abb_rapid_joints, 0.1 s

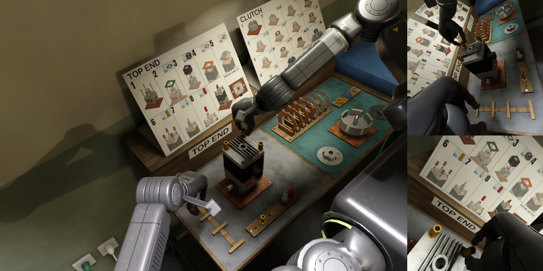R joints 114 21 -116 111 66 -68 99, 461 -35 1084, -1 -1 -100, 100 -1 -1, 9, tips 15 31 124, 15 65 126, 7 44 67, -10 41 58, -22 41 53. L joints 103 81 -101 129 102 -54 -16, 339 237 1091, 0 0 -100, -50 87 0, 13, tips 15 -27 124, 15 -67 126, 7 -43 74, -10 -40 66, -21 -39 60. Torso joints 392. Base. Camera -42 435 1787, 58 -37 -72, -62 -78 -10
T_ROB_R: MoveAbsJ [114.2,21.0,-116.2,111.4,66.4,-67.7,98.5], vmax, fine, tool0;
T_ROB_R: g_MoveTo 8.8;
T_ROB_R: Set_thumb [14.8,30.5,123.9];
T_ROB_R: Set_index [14.9,64.9,125.9];
T_ROB_R: Set_middle [6.5,43.7,66.6];
T_ROB_R: Set_ring [-9.9,40.6,58.0];
T_ROB_R: Set_little [-22.1,41.3,53.1];
T_ROB_L: MoveAbsJ [102.7,80.9,-100.7,128.6,102.2,-54.3,-15.6], vmax, fine, tool0;
T_ROB_L: g_MoveTo 12.6;
T_ROB_L: Set_thumb [15.1,-27.4,124.5];
T_ROB_L: Set_index [15.1,-66.6,125.6];
T_ROB_L: Set_middle [6.7,-43.4,74.4];
T_ROB_L: Set_ring [-10.0,-40.1,66.1];
T_ROB_L: Set_little [-20.9,-39.1,59.8];
Set_torso [392.5];
Set_base [0.0,0.0,0.0];

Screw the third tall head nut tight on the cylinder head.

T_ROB_R: MoveAbsJ [113.9,28.8,-117.5,111.6,68.6,-48.3,67.5], vmax, fine, tool0;
T_ROB_R: g_MoveTo 8.6;
T_ROB_R: Set_thumb [14.8,29.9,123.9];
T_ROB_R: Set_index [14.5,64.6,125.8];
T_ROB_R: Set_middle [6.5,42.0,70.7];
T_ROB_R: Set_ring [-9.9,40.5,63.1];
T_ROB_R: Set_little [-21.5,39.9,57.1];
T_ROB_L: MoveAbsJ [102.7,81.0,-100.7,128.6,102.3,-54.3,-15.7], vmax, fine, tool0;
T_ROB_L: Set_thumb [14.9,-27.6,124.5];
T_ROB_L: Set_index [15.0,-66.3,125.6];
T_ROB_L: Set_middle [6.6,-43.5,74.6];
T_ROB_L: Set_ring [-10.1,-40.0,65.7];
T_ROB_L: Set_little [-20.6,-39.1,60.0];
Set_base [0.1,0.0,0.0];
